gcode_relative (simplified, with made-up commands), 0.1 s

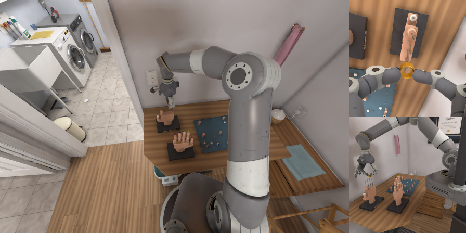R 521 410 262, 1 1 -100, 77 64 2, 17, tips 0 -23 158, 30 101 173, 0 18 160, -30 111 168. Base. Head 20 54. Camera 9 183 879, 55 20 -81, 34 -94 0

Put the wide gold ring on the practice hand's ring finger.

G91 G1 X-0.2 Y0.4 Z-0.6 A0.0 B0.0 C0.0 S2.6
